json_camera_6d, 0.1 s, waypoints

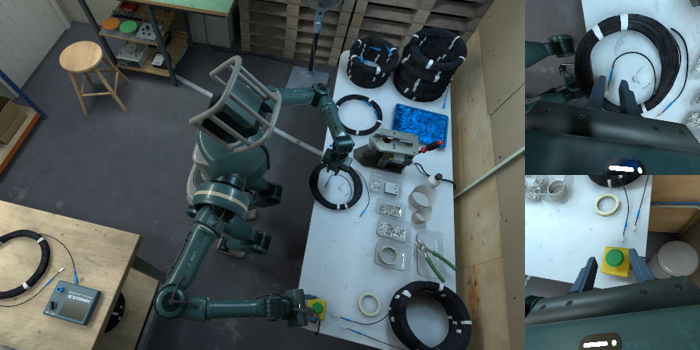R 178 458 1090, 71 27 65, 8 89 -45, 54. L 304 -17 1368, 1 45 89, 88 42 -22, 24. Base. Camera 2053, 0 -44 -90
{"right": {"position": [0.178, 0.458, 1.090], "rotation": [0.697, -0.378, -0.610, 0.084, 0.887, -0.454], "gripper": 0.054}, "left": {"position": [0.304, -0.017, 1.368], "rotation": [0.478, -0.786, 0.393, 0.879, 0.423, -0.222], "gripper": 0.024}, "base": [0.000, 0.000, 0.000]}

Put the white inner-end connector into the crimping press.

{"right": {"position": [0.178, 0.458, 1.090], "rotation": [0.695, -0.384, -0.607, 0.090, 0.885, -0.457], "gripper": 0.001}, "left": {"position": [0.310, -0.008, 1.407], "rotation": [0.478, -0.787, 0.391, 0.878, 0.417, -0.234], "gripper": 0.024}, "base": [-0.001, 0.000, 0.000]}
